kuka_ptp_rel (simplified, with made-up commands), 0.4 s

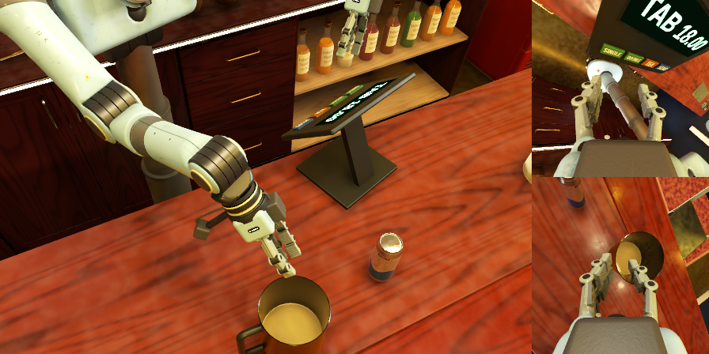R joints 43 -11 69 0 -83 -48, 685 -104 1221, 48 19 -86, 73 -63 27, 28. L joints -7 77 116 93 -73 42, 370 378 1252, 13 -38 -91, 29 -87 40, 60. Torso joints 747. Camera 941 -372 1915, -48 41 -78, 66 75 -1

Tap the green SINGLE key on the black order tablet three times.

END
